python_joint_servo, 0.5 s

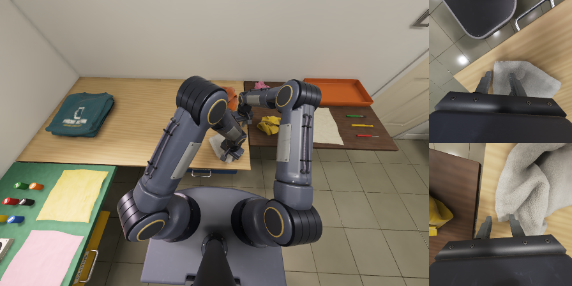R joints -6 65 -2 70 -22 49 2, 583 -124 813, -1 3 -100, -33 94 3, 38. L joints -46 66 -11 100 -14 29 16, 376 -65 807, 1 3 -100, 60 80 3, 41. Torso joints 548. Base. Head 3 60. Camera 40 2 1544, 49 3 -87, 5 -100 0
right.servo_j([-0.112, 1.142, -0.039, 1.224, -0.384, 0.856, 0.028])
right.gripper.move(0.038)
left.servo_j([-0.800, 1.144, -0.200, 1.745, -0.239, 0.506, 0.275])
left.gripper.move(0.041)
torso.move(0.548)
base.move(0.000, 0.000, 0.000)
head.move(0.051, 1.052)

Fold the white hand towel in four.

right.servo_j([-0.083, 1.198, -0.032, 1.202, -0.387, 0.814, -0.003])
left.servo_j([-0.803, 1.213, -0.215, 1.730, -0.247, 0.451, 0.289])
head.move(0.054, 1.052)
